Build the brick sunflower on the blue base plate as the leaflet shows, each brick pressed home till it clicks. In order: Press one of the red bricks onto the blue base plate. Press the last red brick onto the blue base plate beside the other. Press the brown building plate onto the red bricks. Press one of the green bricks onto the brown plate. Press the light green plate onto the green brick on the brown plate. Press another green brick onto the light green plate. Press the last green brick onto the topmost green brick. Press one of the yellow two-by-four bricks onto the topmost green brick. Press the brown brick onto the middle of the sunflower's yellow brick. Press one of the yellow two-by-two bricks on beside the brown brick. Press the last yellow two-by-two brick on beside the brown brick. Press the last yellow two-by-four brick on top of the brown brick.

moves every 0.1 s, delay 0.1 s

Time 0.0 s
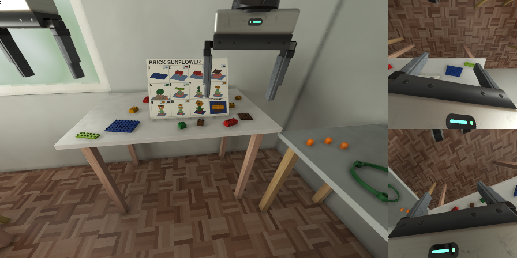C534 R521526316500600500401500511110e578484274 L424519327500600500401500511110e397483263

hold
L499500500
L496500499500499500500
L491500497501497500500
L485500495501496501500
L480501493502494501500e491503487
L475503491502493501500e489504483
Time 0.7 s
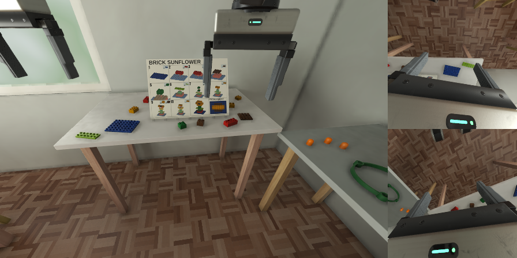C534 R521526316500600500401500511110e578484274 L420519326499600501400499507110e395484261

L471504489502492500500e486507482
L468507487502491500500e483510480
L467510485502490500500e482514479
L467514483501490499500e482517478
L468518483501490498500e481521479
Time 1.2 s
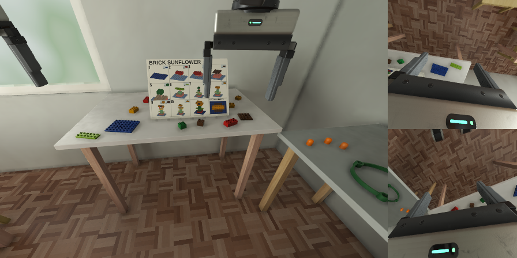C534 R521526316500600500401500511110e578484274 L405522319499600505400499491110e387489250

L471522484501491498500e481524480
L476527485500493497500e482527483
L482530487499494497500e483530486
L488533490500495497500e485532490
L495534493500497496500e486536493
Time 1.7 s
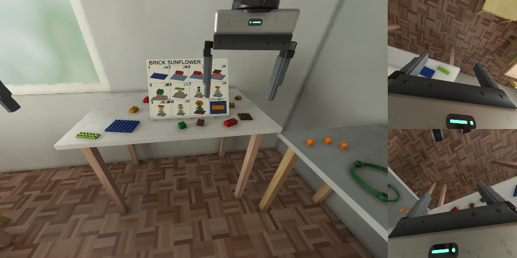C534 R521526316500600500401500511110e578484274 L390537310504600506403505475110e375507239

L502534497500500496500e488537499
L509533502500502497500e491534505
L516531505500503498500e494532511
L522527508501505499500e496531515
L526523510502507500500e497529519
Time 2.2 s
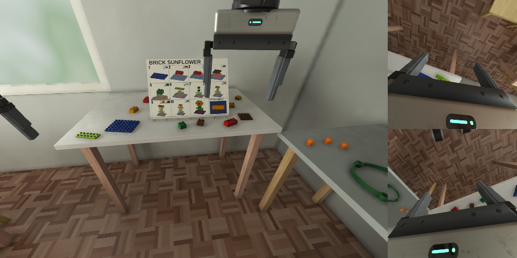C534 R521526316500600500401500511110e578484274 L394554311510599506403511477110e371525242

L529518512502508500500e500525521
L531514513503508501500e503520523
L531511512504508502500e503516523
Re501500500 L531507511504509503500e505511523
L529503511505509503500e505508522
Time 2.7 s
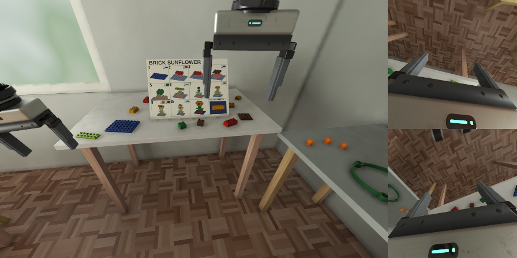C534 R521527316500600500401500511110e578484274 L408563317509599510401510491110e372535252

L527500510505508503500e506505522
L524500508504507503500e506502519
L521499507504506504500e505499517
L518498505504505503500
L513498504504504502500
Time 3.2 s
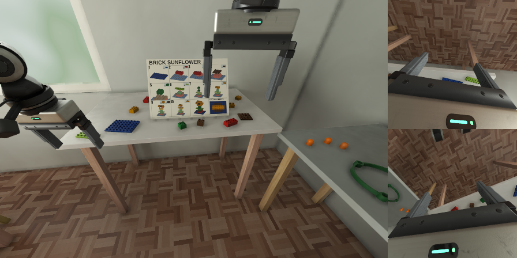C534 R521526316500600500401500511110e578484274 L423563322504598518400502507110e376537265

L509499502502503502500
L506499501501502501500
hold
hold
hold
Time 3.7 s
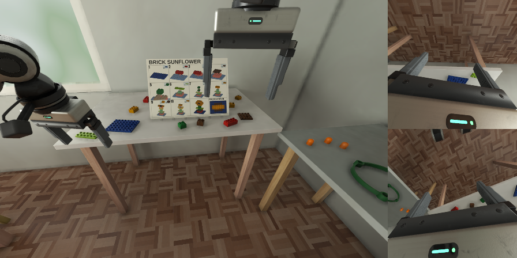C534 R521526316500600500401500511110e578484274 L427562323502598521401500511110e377537267

B501500501
B503500506
B508500513
B513500521
B517500529
B521501536
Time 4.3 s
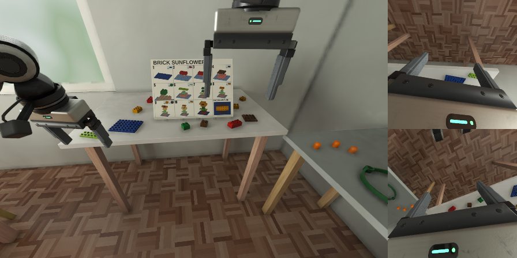C534 R521526316500600500401500511110e578484274 L427562323502598521401500511110e377537267

R499500500 L499500500 B526501543
B530502550
B534502556
B537502562
B539502567
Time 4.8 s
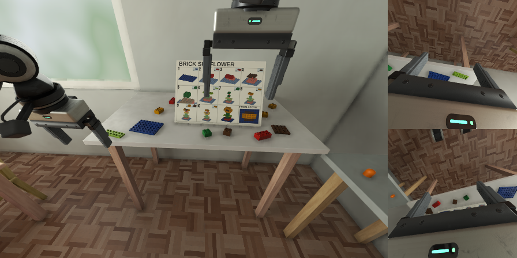C534 R521526316500600500401500511110e577484278 L427562323502598521401500511110e376537266

B542503571
R499500500 L499500499 B545503575
B547503578
B548504581
B548504583
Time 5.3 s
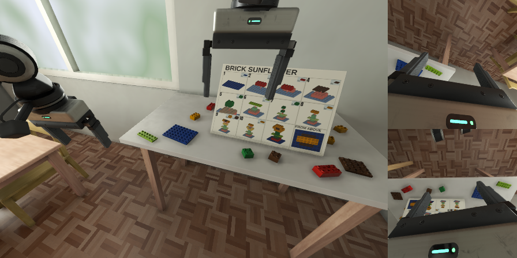C534 R521526316500600500401500511110e578484274 L426562322502598521401500511110e376537266

B549504584
B550504584
B550504583
B549504582
B547503580
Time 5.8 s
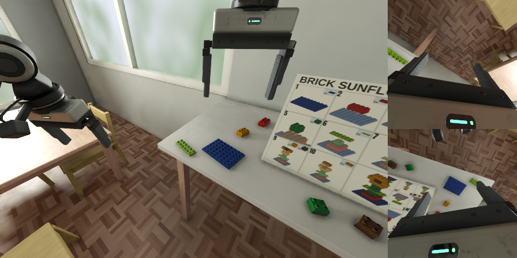C534 R521526316500600500401500511110e576484279 L427562322502598521401500511110e375537265

B545503577
B544503574
B542503570
B539502565
L500500500 B535502560
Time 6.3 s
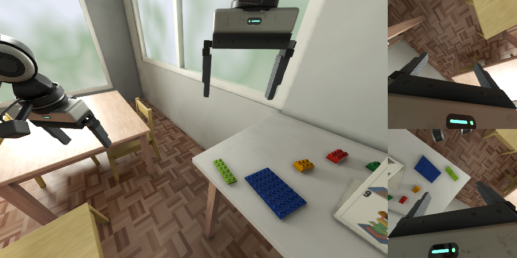C534 R521526316500600500401500511110e578484274 L427562322502598520401500511110e376537266

B532502554
B528501548
B524501541
B520501534
L500500500 B516500527
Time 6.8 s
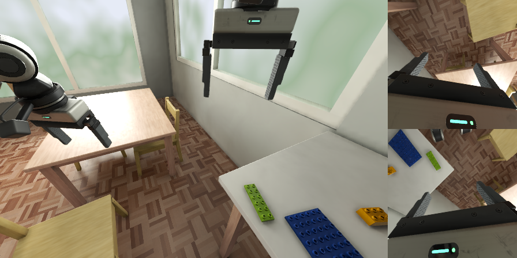C534 R521526316500600500401500511110e577484276 L426562323502598521401500511110e376537266

R501500500 L501500500 B511500519
B507500511
L501500500
B500500495
B499500487
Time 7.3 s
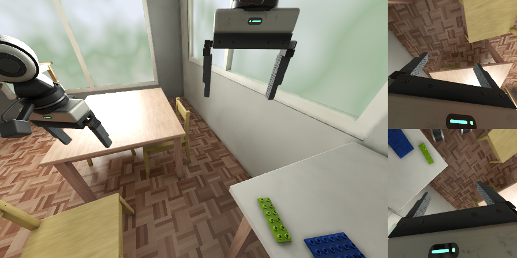C534 R521526316500600500401500511110e578484274 L427562323502598520401500511110e377537267

B500500479
R501500500 L500500501 B500500471
B500500463
B500500456
L501500500 B501500449
